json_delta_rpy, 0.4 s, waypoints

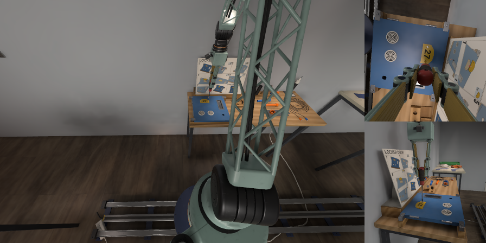R 674 -421 233, 0 2 -100, 90 -44 -1, 31. Base. Camera 47 174 774, 56 -30 -77, -47 -88 0

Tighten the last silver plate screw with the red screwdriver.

{"arm": {"position": {"x": 0.3, "y": -0.5, "z": -8.0}, "rotation": {"roll": 0.0, "pitch": 0.0, "yaw": 11.4}, "grip": 0.12}, "base": {"forward": -0.1, "left": -0.2, "turn_left": 0.0}}
